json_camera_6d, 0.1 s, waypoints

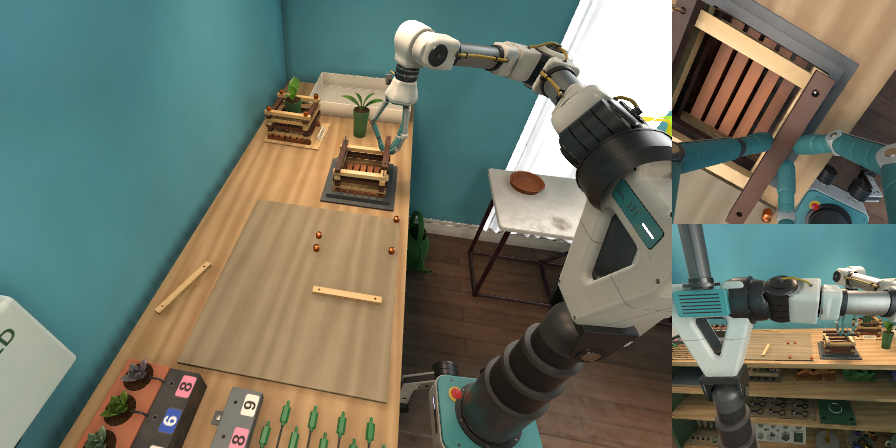R 153 -219 1048, -11 74 66, 98 20 -5, 17, tips 0 -17 199, 11 9 198, -11 9 198. Base. Camera 721, 3 -70 -71
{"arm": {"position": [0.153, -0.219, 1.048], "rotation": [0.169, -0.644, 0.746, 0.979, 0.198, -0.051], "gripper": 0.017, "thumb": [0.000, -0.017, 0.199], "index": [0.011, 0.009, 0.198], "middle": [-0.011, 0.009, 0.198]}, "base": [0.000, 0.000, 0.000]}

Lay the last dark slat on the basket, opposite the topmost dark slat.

{"arm": {"position": [0.153, -0.208, 1.058], "rotation": [0.170, -0.645, 0.745, 0.979, 0.197, -0.052], "gripper": 0.002, "thumb": [0.000, -0.010, 0.198], "index": [0.008, 0.004, 0.197], "middle": [-0.008, 0.004, 0.197]}, "base": [0.000, 0.000, 0.000]}
